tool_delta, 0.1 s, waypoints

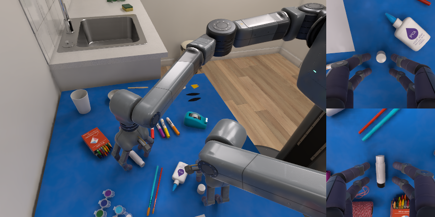R -102 650 418, 0 100 0, -73 0 -69, 58, tips 22 -36 176, 22 41 176, -22 41 176, -22 -41 176. L 159 647 295, 0 100 0, -14 0 99, 50, tips 22 35 176, 22 -35 176, -22 -34 176, -22 34 176. Camera 670, 1 69 73, 100 -1 0

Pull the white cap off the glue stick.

R493474395500501500512t500492500i500504500m500504501r500496500 L480483394500500500520t500510500i500490499m500490499r500511500
